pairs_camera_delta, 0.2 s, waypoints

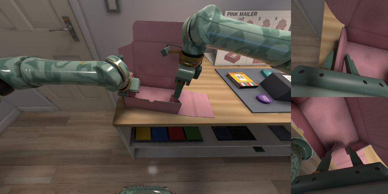R 133 -29 398, -3 67 74, 38 -67 63, 53. L -69 -36 462, 9 12 99, 99 13 -11, 35. Base. Head 0 49. Camera 1207, 0 -66 -75

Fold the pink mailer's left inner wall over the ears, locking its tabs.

R: position x=+1 y=+5 z=+5 rotation rx=+0.9 ry=+0.6 rz=-0.5 grip=+1 | L: position x=+0 y=+0 z=+1 rotation rx=+0.0 ry=+0.0 rz=+0.0 grip=-34 | base forward=+0 left=+0 turn_left=+0.0
